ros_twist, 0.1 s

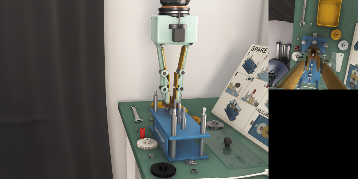R 667 -611 133, 1 0 -100, -1 -100 0, 18. Base. Camera -143 -348 370, 95 -17 -25, -18 -98 0

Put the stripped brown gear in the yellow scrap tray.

twist: {linear: {x: 0.005, y: -0.001, z: 0.124}, angular: {x: -0.01, y: 0.03, z: 0.01}}
gripper: {position: 0.000}
cmd_vel: {linear: {x: 0.000, y: 0.000}, angular: {z: 0.00}}
